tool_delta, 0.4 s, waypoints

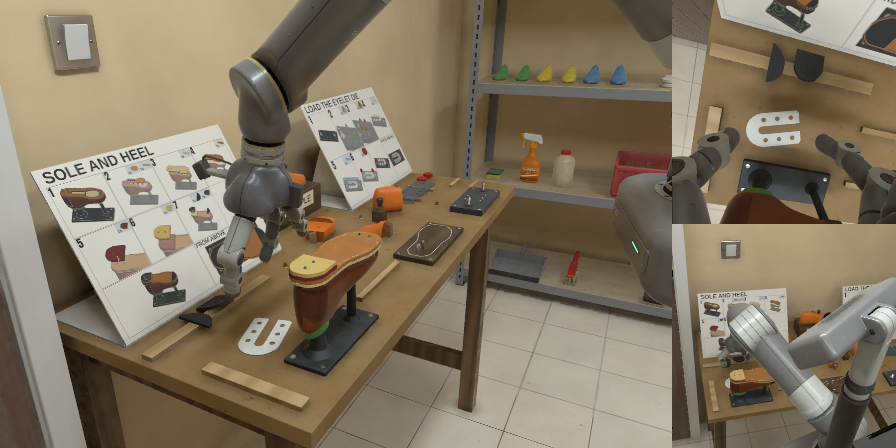R -135 351 743, -16 98 12, 33 -6 94, 84, tips 0 -62 176, 30 125 157, 0 45 175, -30 125 157. Base. Camera 471, -1 36 93, 100 2 0

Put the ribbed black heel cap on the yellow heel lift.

R543521546503487512478t500514498i500500500m500491488r500500500 B500500500
